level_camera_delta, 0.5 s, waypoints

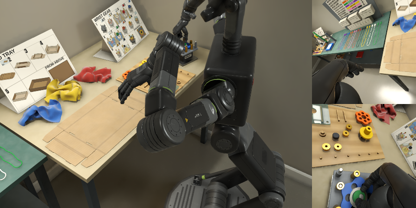R 134 951 1727, 28 96 -4, -94 27 -20, 6, tips 16 32 124, 15 61 125, 7 45 63, -10 42 56, -22 42 51. L -78 682 871, 0 100 -1, 100 0 7, 96, tips 15 12 123, 21 -106 124, 4 -106 125, -13 -107 122, -28 -104 102. Base. Camera 1069, -2 64 77, 100 3 0

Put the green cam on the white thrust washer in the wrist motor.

R500502500500500501494t501516495i503485495m500500500r500500500l500500500 L501500500500500500500
